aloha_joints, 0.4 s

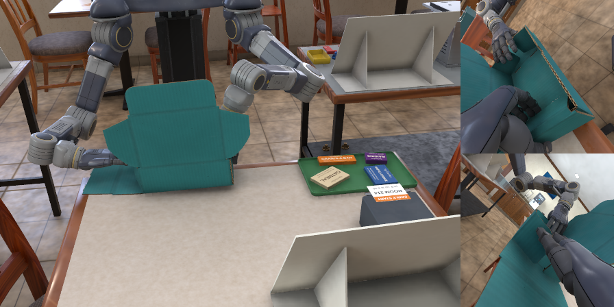R joints 41 40 -37 67 94 -94 -88, 512 -156 750, 15 55 -82, -1 83 56, 31, tips 56 104 75, 27 145 95, 4 153 102, -17 145 97, -40 125 83. L joints 29 69 -64 78 78 -85 -53, 539 90 799, 18 17 -97, 1 98 17, 47, tips 15 -15 124, 21 -76 125, 4 -79 124, -13 -77 122, -27 -79 109. Torso joints 410. Base. Camera 1588 30 1428, -86 7 -50, 10 99 -4
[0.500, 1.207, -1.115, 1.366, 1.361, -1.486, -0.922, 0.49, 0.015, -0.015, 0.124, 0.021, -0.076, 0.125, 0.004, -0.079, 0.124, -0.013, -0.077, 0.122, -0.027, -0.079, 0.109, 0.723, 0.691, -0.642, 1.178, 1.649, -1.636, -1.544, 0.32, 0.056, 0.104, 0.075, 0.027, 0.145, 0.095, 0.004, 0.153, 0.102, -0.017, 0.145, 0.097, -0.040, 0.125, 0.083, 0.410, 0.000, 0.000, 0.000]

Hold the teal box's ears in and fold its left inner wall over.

[0.492, 1.208, -1.115, 1.361, 1.365, -1.483, -0.925, 0.38, 0.015, -0.020, 0.123, 0.021, -0.079, 0.125, 0.004, -0.081, 0.124, -0.013, -0.077, 0.122, -0.027, -0.079, 0.109, 0.714, 0.697, -0.653, 1.163, 1.629, -1.631, -1.528, 0.28, 0.052, 0.105, 0.075, 0.028, 0.141, 0.101, 0.004, 0.153, 0.102, -0.017, 0.145, 0.097, -0.041, 0.118, 0.090, 0.409, 0.000, 0.000, -0.001]
